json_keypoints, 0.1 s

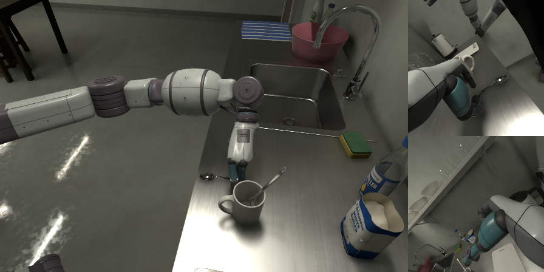R 449 -518 369, 88 40 -24, 42 -91 3, 119, tips 21 -14 152, 30 130 154, 6 130 155. L 776 -207 16, -9 -10 -99, 64 76 -14, 12, tips 24 -35 133, 26 -81 136, 8 -55 93. Camera 427 -552 637, 41 60 -68, 82 -57 0
{"right": {"points": [342.8, -565.9, 397.0, 419.6, -454.5, 366.7, 478.1, -580.6, 370.5], "thumb": [21.3, -13.5, 151.9], "index": [30.0, 129.6, 153.6], "middle": [5.7, 130.2, 154.5]}, "left": {"points": [786.9, -194.2, 134.5, 785.8, -194.4, 13.5, 765.3, -218.7, 17.9], "thumb": [24.1, -35.3, 133.5], "index": [26.0, -80.9, 135.8], "middle": [8.4, -54.6, 92.5]}}

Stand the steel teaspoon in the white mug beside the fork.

{"right": {"points": [342.8, -566.2, 397.0, 419.6, -454.8, 366.6, 478.1, -580.8, 370.4]}, "left": {"points": [786.9, -194.3, 132.5, 785.8, -194.4, 11.5, 765.3, -218.6, 15.9], "thumb": [24.2, -34.7, 133.5], "index": [26.1, -80.1, 135.8], "middle": [8.4, -54.6, 92.7]}}
